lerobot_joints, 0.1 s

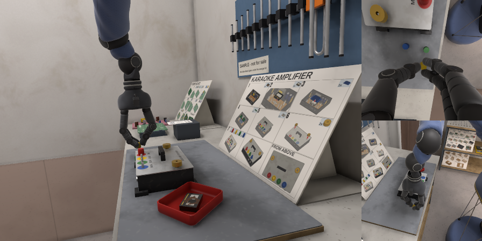R joints 131 6 -117 110 -55 30 30, 627 132 72, 1 1 -100, -96 27 0, 1, tips 0 -13 176, 15 11 178, -15 9 177. Torso joints 450. Base. Camera 419 -614 252, 45 88 -16, 88 -46 -7
{"j1.pos": 130.7, "j2.pos": 5.8, "j3.pos": -117.1, "j4.pos": 110.1, "j5.pos": -54.7, "j6.pos": 30.0, "j7.pos": 30.0, "grip.pos": 0, "thumb_x.pos": 0.0, "thumb_y.pos": -13.1, "thumb_z.pos": 175.7, "index_x.pos": 15.2, "index_y.pos": 10.7, "index_z.pos": 177.9, "middle_x.pos": -15.2, "middle_y.pos": 9.2, "middle_z.pos": 177.3, "t1.pos": 450.2, "forward.pos": 0.0, "left.pos": 0.0, "turn_left.pos": 0.0}

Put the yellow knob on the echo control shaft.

{"j1.pos": 133.5, "j2.pos": 8.9, "j3.pos": -117.4, "j4.pos": 112.8, "j5.pos": -54.9, "j6.pos": 31.7, "j7.pos": 29.3, "grip.pos": 0, "thumb_x.pos": 0.0, "thumb_y.pos": -3.6, "thumb_z.pos": 172.2, "index_x.pos": 15.2, "index_y.pos": 1.8, "index_z.pos": 174.9, "middle_x.pos": -15.2, "middle_y.pos": 3.5, "middle_z.pos": 175.1, "t1.pos": 449.7, "forward.pos": 0.1, "left.pos": 0.1, "turn_left.pos": 0.0}
